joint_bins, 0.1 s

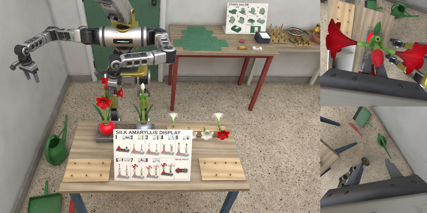R joints 110 122 -103 105 -99 97 11, 191 -584 270, 0 0 -100, -45 -89 0, 64. L joints 99 11 -90 85 102 -83 164, 438 -49 359, 0 -18 -98, -100 1 0, 11. Torso joints 466. Base. Camera 1503 155 1254, -73 5 -68, 4 100 3

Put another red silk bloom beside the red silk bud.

128 128 128 128 128 128 128 148 128 128 128 128 128 128 128 1 128 128 128 128
